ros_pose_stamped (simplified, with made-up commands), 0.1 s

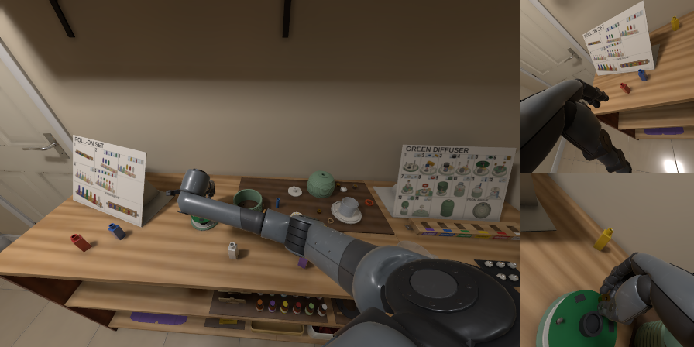R 686 -50 60, -1 1 -100, 95 -32 -1, 9, tips 16 34 123, 25 61 124, 6 60 124, -13 42 57. L 426 428 292, -1 1 -100, -100 0 1, 96, tips 17 13 122, 29 -106 123, 6 -107 125, -18 -107 121. Base. Head -25 38. Camera 127 -37 612, 71 -33 -62, -43 -90 0
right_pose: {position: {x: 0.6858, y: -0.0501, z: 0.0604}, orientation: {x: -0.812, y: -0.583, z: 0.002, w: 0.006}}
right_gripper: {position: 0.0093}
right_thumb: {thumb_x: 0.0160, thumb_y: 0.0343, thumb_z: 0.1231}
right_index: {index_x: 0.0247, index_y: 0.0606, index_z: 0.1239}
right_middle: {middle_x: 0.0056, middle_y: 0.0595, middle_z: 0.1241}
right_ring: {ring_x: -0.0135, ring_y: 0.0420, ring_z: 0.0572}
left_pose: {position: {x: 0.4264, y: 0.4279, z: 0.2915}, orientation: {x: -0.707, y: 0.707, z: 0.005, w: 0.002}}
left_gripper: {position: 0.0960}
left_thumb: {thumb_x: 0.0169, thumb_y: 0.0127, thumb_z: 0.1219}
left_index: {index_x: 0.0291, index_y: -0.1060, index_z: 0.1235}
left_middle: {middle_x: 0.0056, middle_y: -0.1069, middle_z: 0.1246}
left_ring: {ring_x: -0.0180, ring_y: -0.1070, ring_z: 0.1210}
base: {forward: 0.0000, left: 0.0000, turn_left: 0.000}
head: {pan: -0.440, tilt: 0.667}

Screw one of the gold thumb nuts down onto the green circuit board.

right_pose: {position: {x: 0.6877, y: -0.0509, z: 0.0602}, orientation: {x: -0.923, y: -0.385, z: 0.004, w: 0.004}}
right_gripper: {position: 0.0000}
right_thumb: {thumb_x: 0.0185, thumb_y: 0.0471, thumb_z: 0.1192}
right_index: {index_x: 0.0247, index_y: 0.0556, index_z: 0.1228}
right_middle: {middle_x: 0.0056, middle_y: 0.0542, middle_z: 0.1220}
right_ring: {ring_x: -0.0132, ring_y: 0.0413, ring_z: 0.0576}
left_pose: {position: {x: 0.4270, y: 0.4279, z: 0.2916}, orientation: {x: -0.707, y: 0.707, z: 0.005, w: 0.002}}
head: {pan: -0.438, tilt: 0.667}
